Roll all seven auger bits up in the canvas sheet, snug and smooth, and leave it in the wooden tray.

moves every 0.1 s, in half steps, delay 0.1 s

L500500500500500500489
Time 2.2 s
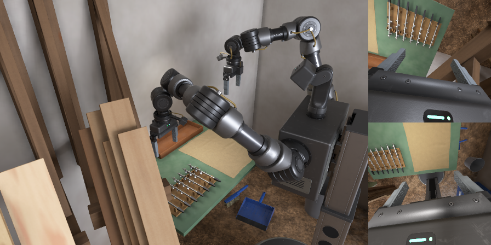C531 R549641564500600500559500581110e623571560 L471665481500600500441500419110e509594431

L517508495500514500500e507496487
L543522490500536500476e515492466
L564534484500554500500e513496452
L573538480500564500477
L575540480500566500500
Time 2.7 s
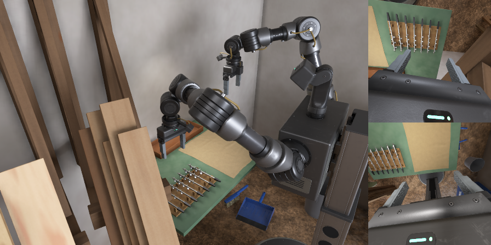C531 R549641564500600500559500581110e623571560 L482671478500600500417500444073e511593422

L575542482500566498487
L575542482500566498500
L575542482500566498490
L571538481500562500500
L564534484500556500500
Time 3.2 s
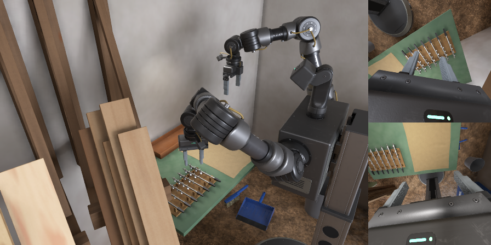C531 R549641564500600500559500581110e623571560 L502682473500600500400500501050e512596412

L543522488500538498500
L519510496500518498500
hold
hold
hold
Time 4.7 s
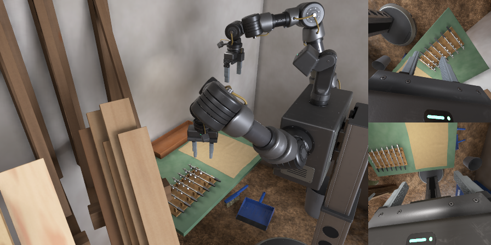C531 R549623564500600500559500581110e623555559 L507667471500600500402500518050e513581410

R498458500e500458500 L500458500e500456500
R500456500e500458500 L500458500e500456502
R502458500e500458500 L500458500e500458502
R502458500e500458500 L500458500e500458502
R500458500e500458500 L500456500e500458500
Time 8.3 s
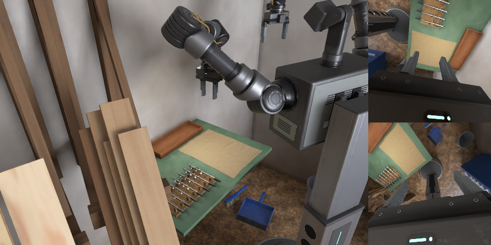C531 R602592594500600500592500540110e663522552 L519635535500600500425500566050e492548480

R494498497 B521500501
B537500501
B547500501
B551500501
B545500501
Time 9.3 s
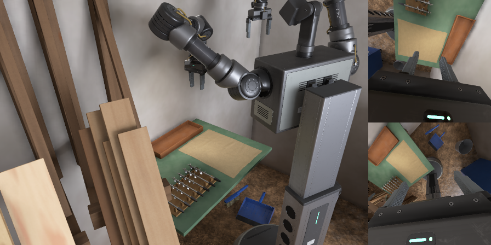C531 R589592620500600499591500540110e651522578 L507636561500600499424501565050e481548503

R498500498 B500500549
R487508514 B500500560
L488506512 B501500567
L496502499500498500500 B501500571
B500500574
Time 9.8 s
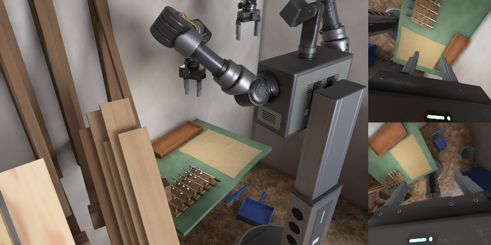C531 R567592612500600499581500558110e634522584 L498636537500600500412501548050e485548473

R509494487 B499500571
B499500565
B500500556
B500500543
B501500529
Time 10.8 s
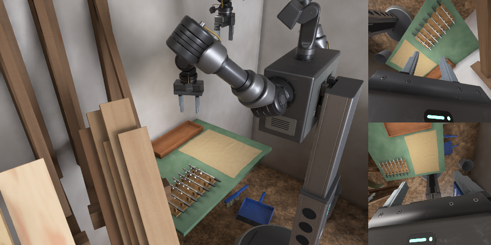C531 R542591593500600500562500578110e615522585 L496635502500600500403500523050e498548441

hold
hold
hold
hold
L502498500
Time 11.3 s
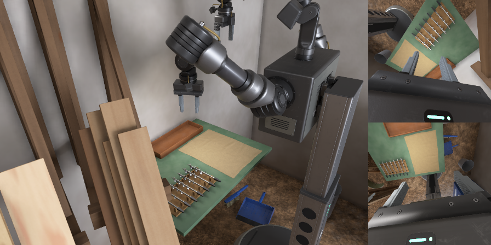C531 R541592593500600500563500578110e615522585 L496636502500600500403500523050e498548441

hold
hold
R498502502500502500500
R498506502500506500500
R495510503498512502500
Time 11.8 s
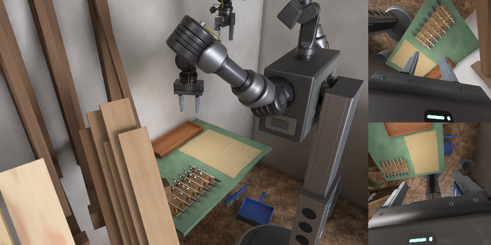C531 R541592593500600500563500577110e615522586 L496635502500600500403500523050e498548441

R495514507498518502500
R492520511496522501500
R489526512496528501500
R487530514494534501500
R485534513494538501500e486514532
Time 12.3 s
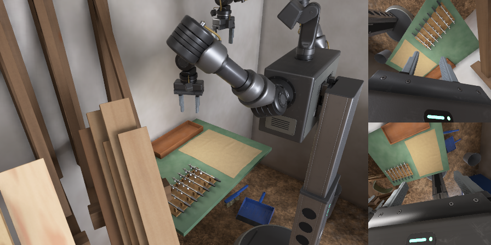C531 R539597595499600497577503563110e612524593 L496635502500600500403500523050e498548441

R485540515494542501500e485516534
R484544517494548501500e484520540
R484550517492554500500e482526550
R484554519490558498500e482528551
R484558521488562498500e479532555
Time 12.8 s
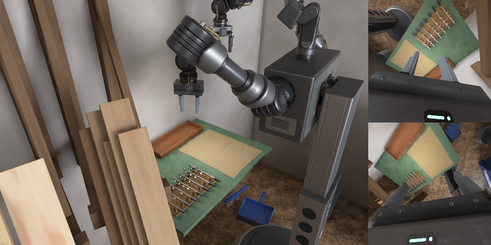C531 R535608600496600492597506524110e607530604 L496635502500600500403500523050e498548441

R484562521488566498500e481536557
R486566520489570496500
R488570520489574494500
R490572520487576493500
R492574521485580493500
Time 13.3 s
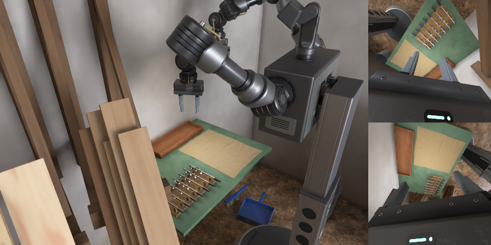C531 R531626605493599485592501462110e602542620 L496635502500600500403500523050e498548441

R496578522485582491500e489556557
R498580522486584489500
R501582518486586487500
R504582519485588485500
R509584518485590485500
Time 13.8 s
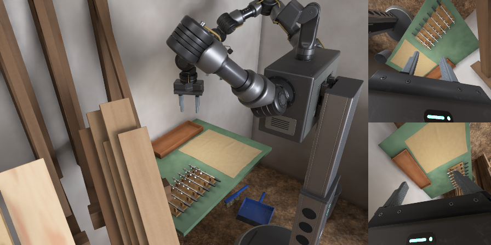C531 R530647610488597479539485409110e599559635 L496635502500600500403500523050e498548441

R511582518485588485500
R515584519485588483500
R519584518485588483500
R522582514487586483500
R524580515487586481500
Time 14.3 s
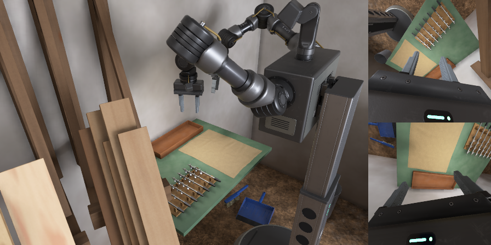C531 R534669615485596476460472413110e601578647 L496635503500600500403500523050e498548441

R526576513487584481500
R530576514487582481500
R532572512489580482500
R534568513491576484500
R535566511491574484500
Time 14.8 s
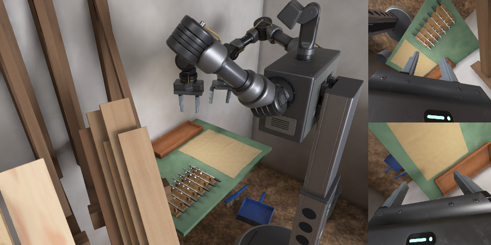C531 R541689619484596478408477468110e605595654 L496635502500600500403500523050e498548441

R535560509491568484500e523560519
R535556509493564484500e523558517
R535552509494560487500
R533546508496556489500
R531542506496550489500
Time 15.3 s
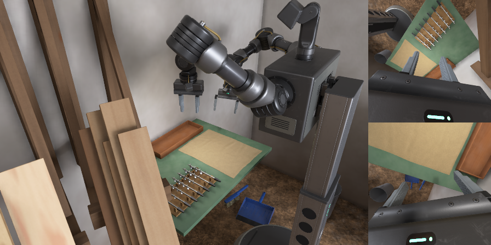C531 R550704621484597481404490527110e611609658 L496635503500600500403500523050e498548441

R530538504496544491500
R526532505498538491500
R524526505497534493500
R520522504499528494500
R516518501499522496500
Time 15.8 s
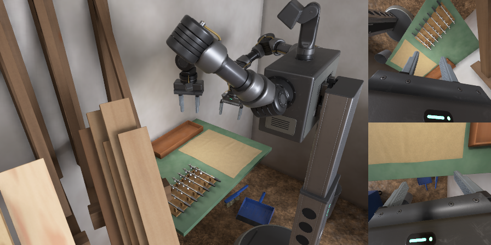C531 R557713623485598484420498560110e615616660 L496635502500600500403500523050e498548441

R512512500499514496500e510518502
R508506502498508498500e508514502
R502502500500504500500
hold
R500500500 L500500500
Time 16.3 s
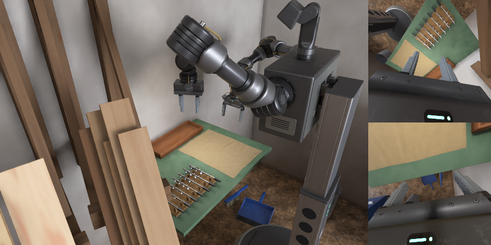C531 R559715623486598485426500568110e616618660 L496635502500600500403500523050e498548441

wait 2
L500500498
L497500495
L494500491502498500500
L489502484504496501500e504504478
L484502477504496503500e508504469
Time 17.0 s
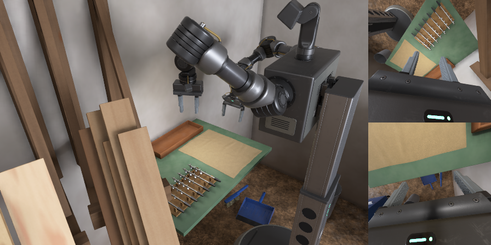C531 R559715623486598485426500567110e616618660 L495636501500600501402500521050e498549438

L479504471504496503500e509508463
L478506465506496501500e511514455
L477510461508494502500e512518447
L476514457508494502500e513524441
L477518453508494502500e514532438
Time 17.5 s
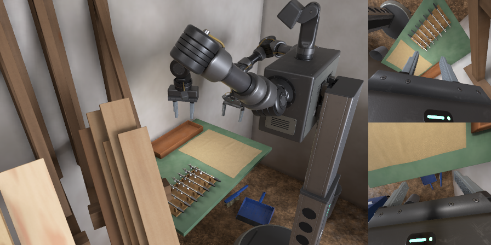C531 R559716623486598485426500567110e616618660 L489638491498600507401497517050e501553426

L479522451510496500500e515538436
L483530450510498500500e515546432
L489540453513498498500e515554434
L494548456513500496500e512564437
L499554463513502496500e507572440
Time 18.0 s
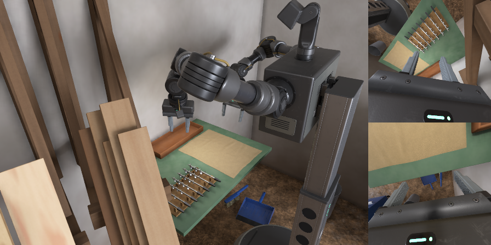C531 R559715623486598485426500567110e616618660 L485647479500598518401497515050e505567408

L505560473513506496500e504580448
L511568484513510494500e499588453
L519574496516514493500e497592465
L527576509516518493500e490596476
L534580523515524495500e482606486
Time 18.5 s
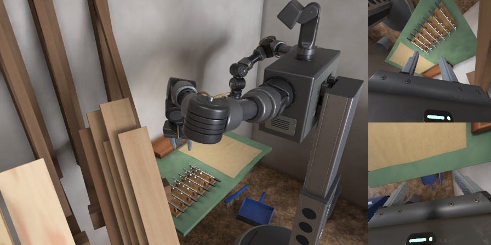C531 R559715623486598485426500567110e616618660 L489665476507595531403500524050e505590397

L542580537515528495500e476608499
L548574548513532494500e468600516
L552570557513538496500e462596529
L557566564513542498500e457590543
L558558568514546503500e454578556
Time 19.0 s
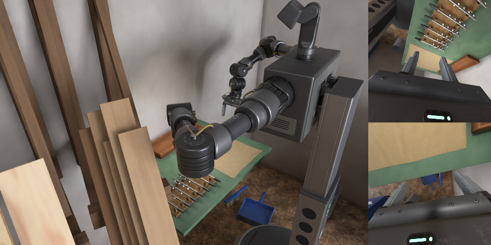C531 R559715623486598485426500567110e616618660 L501684489522590538415498553050e496616402

L560550567511550504500e450566568
L562544561509552506500e450556578
L558540558508556510500e449542586
L556534549508558514500e450526590
L547530540505556515500e454514593
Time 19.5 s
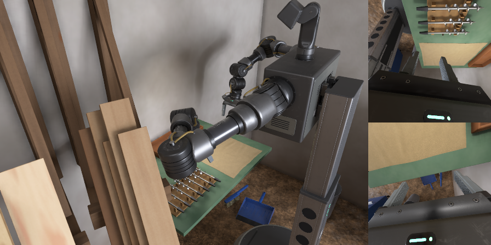C531 R559715623486598485426500567110e616618660 L516696505533589532451487586050e483629423

L541528530503558517500e456504600
L531524520500556520500e459490596
L520520512498556522500e463480597
L509518504496554522500e469468596
L498516498495552524500e475460589
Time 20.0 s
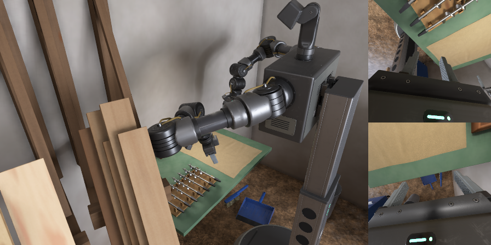C531 R559715623486598485426500567110e616618660 L523702510529594515503483598050e472626448

L487512491493548523500e480456580
L480510486493544523500e488452575
L472506484492542523500e491450569
L469502484492538523500e496452564
L464498485492534523500e497452558
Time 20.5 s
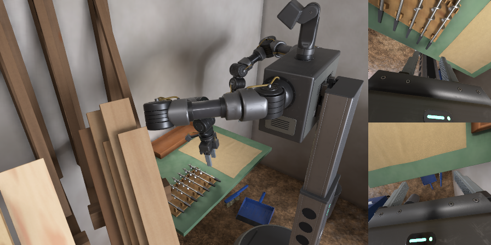C531 R559715623486598485426500567110e616618660 L518705507512599501544494590050e469614467

L464496485490530520500e502456553
L466494485491526517500e502460543
L468492486491522515500e503462535
L472492488493518513500e504466531
L478496490494514511500e503478525
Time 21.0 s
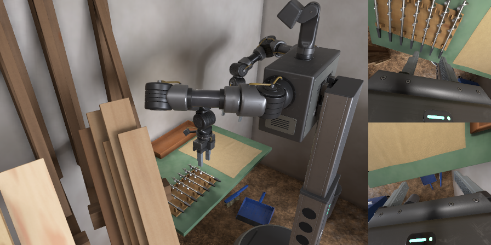C531 R559716623486598485426500567110e616618660 L509703503496600492563509577050e470604478

L483494495497510507500e503484515
L491496496
L496498497500502502500
hold
hold
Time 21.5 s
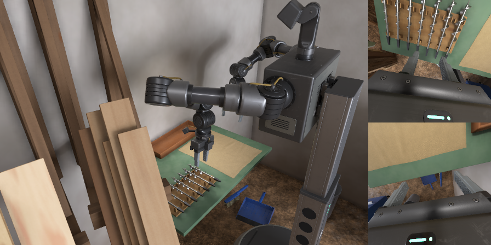C531 R559715623486598485426500567110e616618660 L506702502491599491566512574050e470602479

R500500500500500500480 L494526501500500500491
R500500500500500500460 L485552503500500500480
L477572504
R500500498500500498500 L475576505500500502484
L481572502
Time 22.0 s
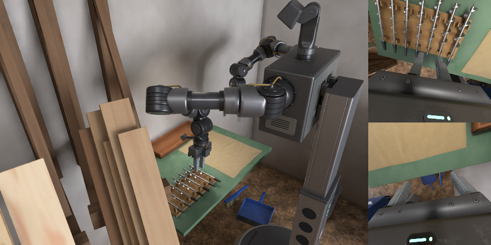C531 R559715623486598485426500567081e616618660 L502716503491599490566513574026e469613477

L490558500e501556484
L494532499e502540480
L498510498
L500500500
hold
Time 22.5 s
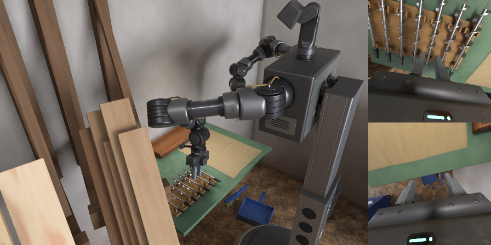C531 R559715623486598485426500567070e616618660 L501724503491599490566513574026e470621475

hold
hold
L501524496
L502548492
L500554490500500498500
L500544492
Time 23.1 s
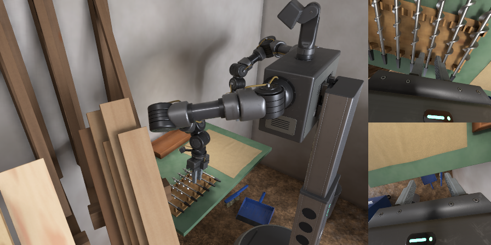C531 R559715623486598485426500567070e616618660 L501731502491599490566513574026e471627473

L501528494e505528485
hold
hold
hold
L500500500500500500474
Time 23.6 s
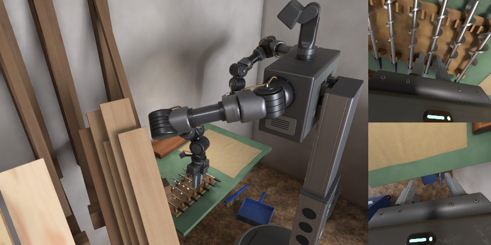C531 R559715623486598485426500567070e616618660 L501735501492599491566513574026e471631472

hold
hold
hold
hold
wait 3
L500464502
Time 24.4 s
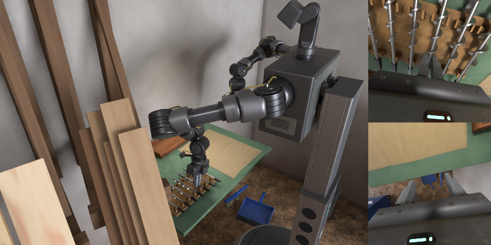C531 R559715623486598485426500567070e616618660 L501735501492599491566513574007e471631471

L502434509500506500500
L514430543500524498500
L527448583499544494500
L532470616498562491500e516478617
L536492631498570491500e525488625
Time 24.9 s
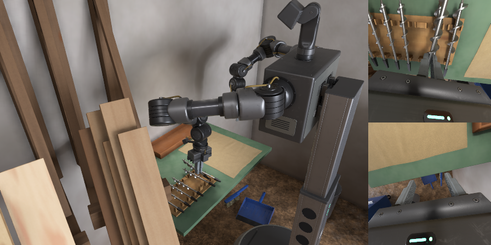C531 R559715623486598485426500567070e616618660 L505721516493599492585510552007e471622486

L540502638502574492500
L541502636502574492500
L541500634503576493500
L542500632503574493500
L541502636503574494500
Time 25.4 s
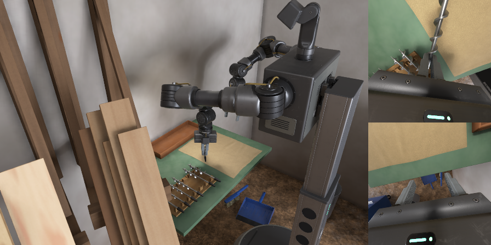C531 R559715623486598485426500567070e616618660 L515722551497600496599503487007e482622516

L539504636503576494500e568492599
L538510632505574495500e572494591
L534520619505566495500e573504577
L524546578505542497500
L509568536504520499500
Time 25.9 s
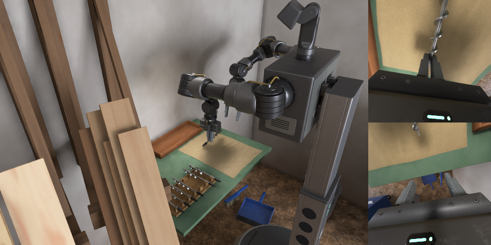C531 R560715623486598485426500567070e616618660 L525727583500600499575499434007e501623538

L501574506502508500500
L496556497
L496532497
L500510498502498500510
L500500498502500500506
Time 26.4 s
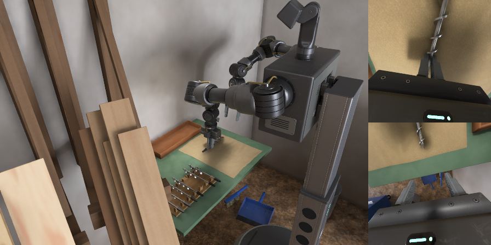C531 R559716623486598485426500567070e616618660 L525739584500600500573500432012e505632539

L500498498500500500500
hold
hold
hold
hold
hold
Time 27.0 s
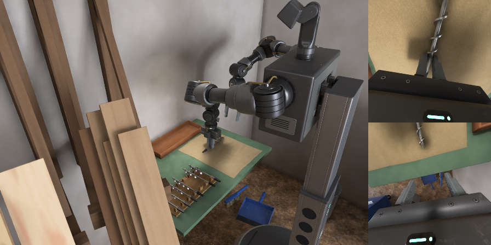C531 R559716623486598485426500567070e616618660 L525739584500600500573500432013e505632539

L500466498
L497434493500498500500
L486420467498484502500
L475430430495466505503
L463454397495452507500
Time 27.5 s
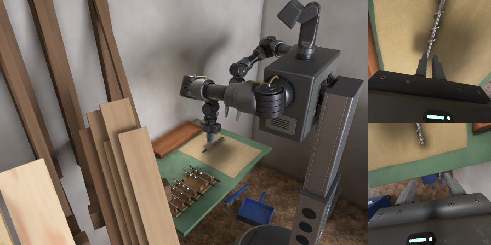C531 R560716623486598485426500567070e616618660 L522725577498600499581501441013e497622534

L455480377494442509505
L450496368494438511500
L451498366494438511500e446496422
L452498369493438513500
L454496371495438513503
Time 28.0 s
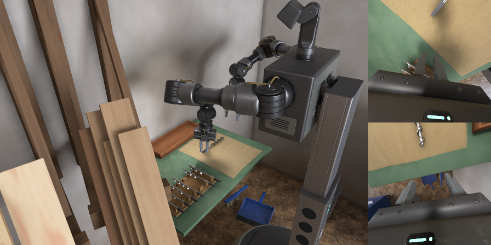C531 R559716623486598485426500567070e616618660 L510722544491599491599508490018e481620514

L454496369497438516500
L454496371497440516500
L452498370499440516500
L452496370501438518504e472494403
L453496373501440518500e480494402
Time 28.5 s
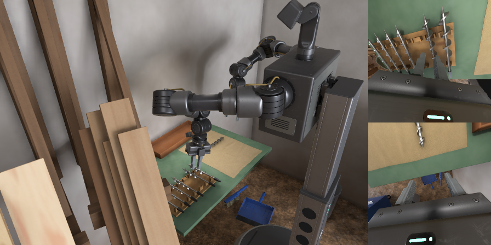C531 R559716623486598485426500567070e616618660 L498721510484597483587522544025e472620488

L456498379501444518500e483492401
L464512401501456515500
L471522429500470510500
L483518462499486506500
hold
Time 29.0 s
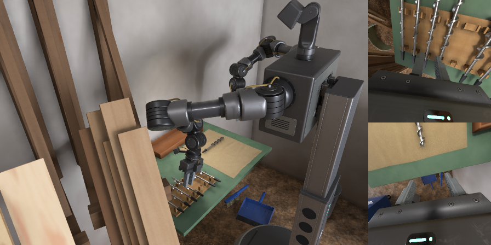C531 R559715623486598485426500567070e616618660 L490723487480595478564530570025e470621470

hold
hold
hold
hold
L495524495
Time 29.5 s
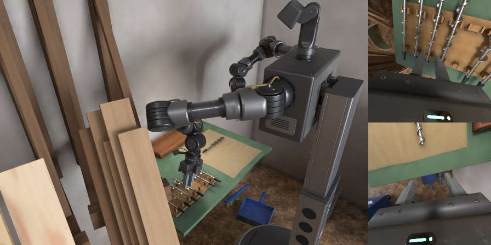C531 R559715623486598485426500567070e616618660 L489724487479595478564531570025e470621469

L489546492
L488554488
L488544489
L493526493
hold
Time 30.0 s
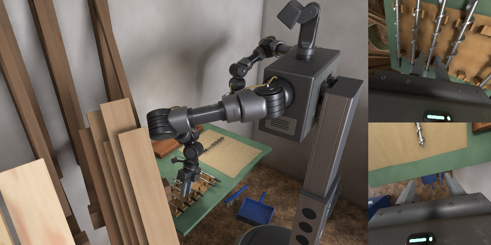C531 R559715623486598485426500567070e616618660 L487735485479595477564531570025e471629466

hold
L502498502500500500475
hold
L500500500
hold
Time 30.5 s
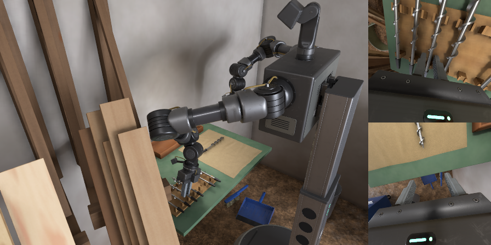C531 R559715623486598485426500567070e616618660 L487734485479595477564531570008e471629466

hold
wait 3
L502468500
L505438507502496500500
L517432538506484501500e492450533
L535448570510468502500
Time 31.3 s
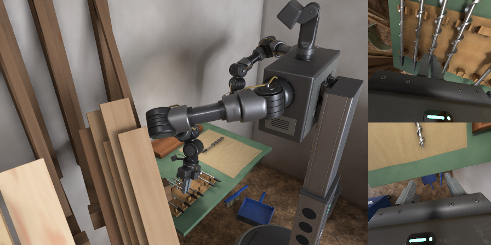C531 R559715623487598485426500567070e616618660 L488726486480595478562530572007e470622467

L548470601514456503500
L554490619516450503500e514492619
L558502621516446503500e522492627
L558502619518446503500e529498614
L558500619518446501500e532506596
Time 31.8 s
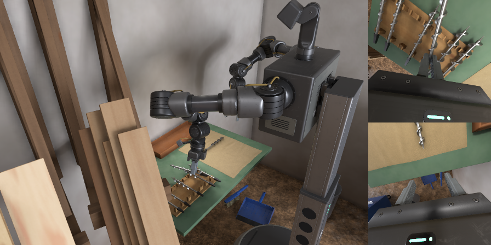C531 R559716623487598485426500567070e616618660 L501722514485597483526520594007e474619497

L560500620516444499500
L560502622515444499500
L558502621515444499500
L558502623515444497500
L558502619513446496500e548512570
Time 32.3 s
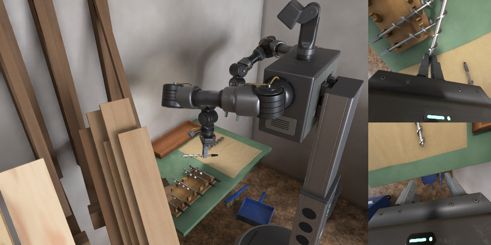C531 R559715623486598485426500567070e616618660 L516722546492599491476507597007e484624518

L558500619511444496500
L558502619511444496500
L554514610511448496500
L546528599509456496500
L529552561505472497500
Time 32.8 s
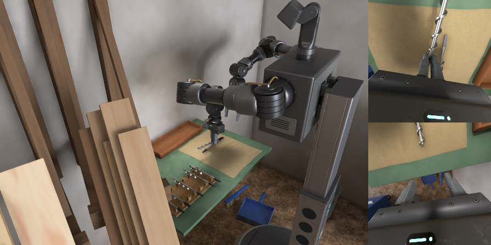C531 R559715623486598485426500567070e616618660 L531724576499600498433501574007e500631535

L512568525502488498500
L499566504
L496552497
L498528498502500502500
L500510498502500502510
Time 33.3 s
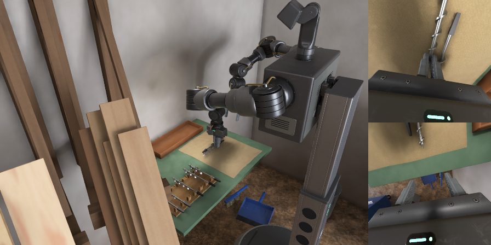C531 R559715623486598485426500567070e616618660 L533739582501600499427501568007e505641537

L500500500500500500506
hold
hold
hold
hold
